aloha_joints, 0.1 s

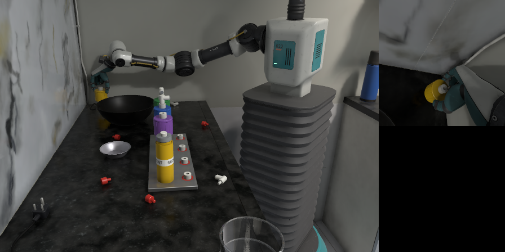R joints 34 60 58 23 -74 44, 410 -775 95, 0 -1 -100, 32 -95 1, 33, tips 15 14 124, 15 81 125, 7 44 68, -10 40 60, -21 40 54. Torso joints 323. Base. Camera 1272 504 503, -71 -59 -37, -64 77 0
[0.595, 1.040, 1.012, 0.404, -1.298, 0.775, 0.35, 0.015, 0.014, 0.124, 0.015, 0.081, 0.125, 0.007, 0.044, 0.068, -0.010, 0.040, 0.060, -0.021, 0.040, 0.054, 0.323, 0.000, 0.000, 0.000]

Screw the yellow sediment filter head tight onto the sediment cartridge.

[0.565, 1.093, 1.210, 0.521, -1.397, 0.710, 0.19, 0.016, 0.029, 0.122, 0.016, 0.067, 0.123, 0.007, 0.044, 0.066, -0.010, 0.041, 0.058, -0.021, 0.040, 0.053, 0.323, 0.000, 0.000, 0.000]
